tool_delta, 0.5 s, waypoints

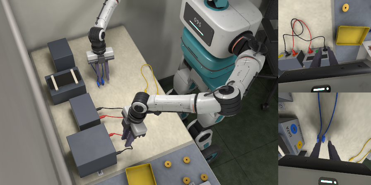R -157 1314 1032, 7 97 -24, 96 0 28, 30. L -30 1224 629, -22 97 -10, 41 0 -91, 26. Base. Camera 1354, 2 81 58, 100 -2 0

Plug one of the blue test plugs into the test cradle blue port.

R505508515500500500500 L500500500 B500500500
